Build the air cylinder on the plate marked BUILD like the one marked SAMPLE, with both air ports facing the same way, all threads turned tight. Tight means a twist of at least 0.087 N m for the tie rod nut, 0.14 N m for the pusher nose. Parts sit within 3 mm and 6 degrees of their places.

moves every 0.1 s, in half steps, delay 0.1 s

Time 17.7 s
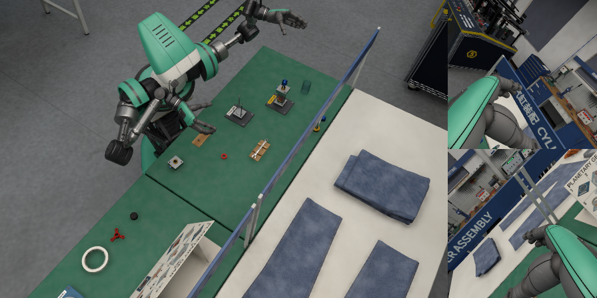C557 R492796480593532519515515402096t515488623i521606624m504606625r487607622l472604602e393834460 L582760577556518419418499443096t515512623i521394624m504394625r487393622l472396602e538822648

hold
R498494501 L498494501
R497480504e491478505 L496480505e495482507
R496464505499500498500e483460511 L495464507499500498500e488464513
R494450505e482450514 L493452508e486450516
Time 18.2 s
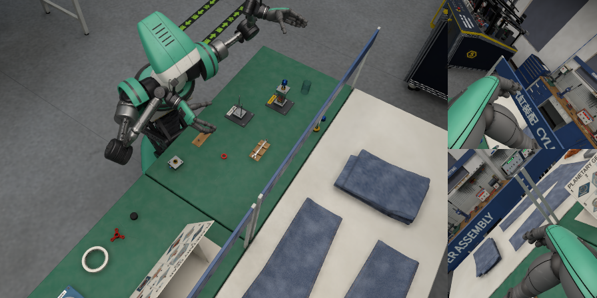C557 R492791480593532519515515402096t515488623i521606624m504606625r487607622l472604602e392829461 L582755578556518419418499443096t515512623i521394624m504394625r487393622l472396602e537818650

R496448505e488448513 L494448505e484442517
R499452503e488450513 L500454500e485444514
R502462499e488456513 L502462499e487452514
R501468497e488462511 L501466497e490458512
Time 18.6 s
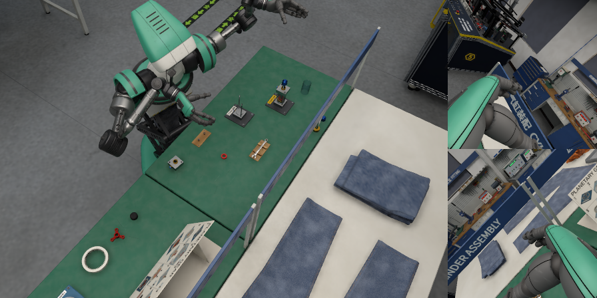C557 R491780481593532519515515402096t515488623i521606624m504606625r487607622l472604602e389818464 L581745579556517419418500443096t515512623i521394624m504394625r487393622l472396602e533806653

R502468499e489464510 L500466500e490458512
R500464500e490462512 L500464500e488456513
R500462500e490458512 L500462500e488452513
R500462500e490458512 L501464497e488452513
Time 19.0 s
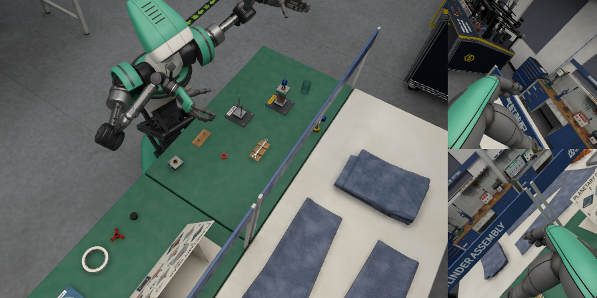C557 R492774481593532519515515402096t515488623i521606624m504606625r487607622l472604602e388812465 L581738579556517419418500443096t515512623i521394624m504394625r487393622l472396602e532798655

R501464497e490460512 L501464497e488452513
R501462497e490458512 L501462497e488450513
R501462497e492456511 L503462496e488446513
R501468497e489458510 L503468496e490452512
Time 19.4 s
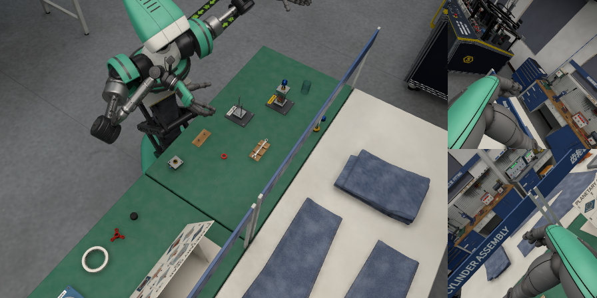C557 R492764481593532519515515402096t515488623i521606624m504606625r487607622l472604602e385800468 L581728578556517419418500443096t515512623i521394624m504394625r487393622l472396602e528784658

R503480496501500502500e488468508 L503478496501500502500e495466507
L503492496e497482504
hold
L502500499
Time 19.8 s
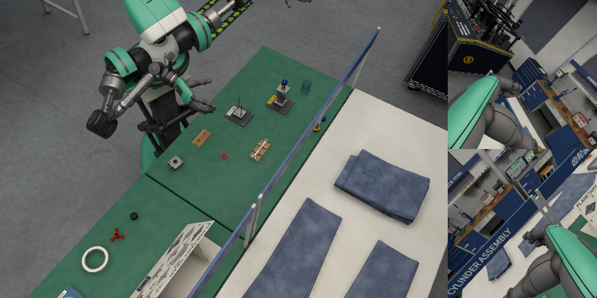C557 R492762480593532519515515402096t515488623i521606624m504606625r487607622l472604602e384796469 L582726577556518419418499443096t515512623i521394624m504394625r487393622l472396602e528779659

hold
hold
hold
B495503506
